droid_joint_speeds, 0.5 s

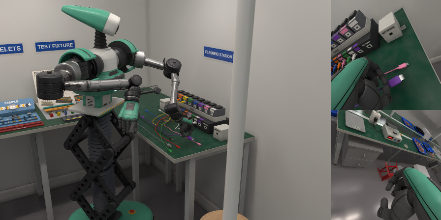R joints 97 78 -98 130 -123 108 -57, 377 -359 251, 0 0 -100, 26 -97 0, 8, tips 18 30 107, 18 64 108, 6 44 74, -10 40 66, -21 39 60. L joints 78 27 -111 96 -129 96 -32, 441 148 47, 2 1 -100, -36 -93 -2, 0, tips 17 -37 106, 19 -52 108, 7 -44 68, -10 -41 61, -21 -40 55. Torso joints 343. Base. Camera 935 -1410 763, -35 88 -32, 93 37 0

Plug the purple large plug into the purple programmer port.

[0.00, 0.00, 0.00, 0.00, 0.00, 0.00, 0.00, 0.91, 0.000, 0.000, 0.000, 0.000, 0.000, 0.000, 0.000, 0.000, 0.000, 0.000, 0.000, 0.000, 0.000, 0.000, 0.000, -0.08, 0.17, 0.14, -0.03, 0.22, 0.18, 0.44, 1.00, 0.000, -0.006, -0.004, 0.002, 0.007, -0.004, 0.000, 0.000, -0.002, 0.001, 0.000, -0.002, 0.000, 0.000, 0.000, 0.000, 0.000, 0.000, 0.000]
